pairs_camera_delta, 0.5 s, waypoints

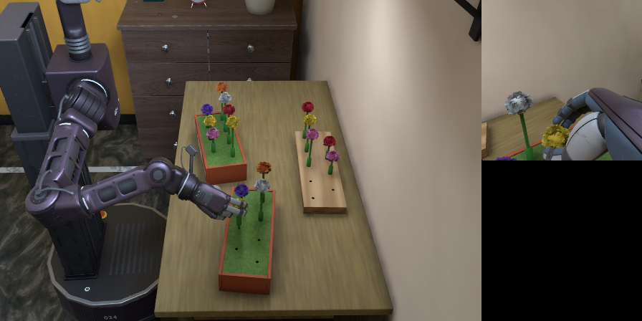R -6 104 1127, 65 29 71, 60 39 -70, 29, tips 13 17 104, 20 57 105, 5 60 105, -8 35 51, -18 34 46. Base. Camera 965, 0 -76 -65

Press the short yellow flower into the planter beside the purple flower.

position x=+0 y=+6 z=+6 rotation rx=-0.1 ry=-0.4 rz=-0.3 grip=-16 thumb thumb_x=+3 thumb_y=+21 thumb_z=-5 index index_x=-2 index_y=-10 index_z=-2 middle middle_x=+0 middle_y=-10 middle_z=-3 ring ring_x=+0 ring_y=+1 ring_z=-2 little little_x=+0 little_y=+1 little_z=-2 | base forward=+0 left=+1 turn_left=+0.0
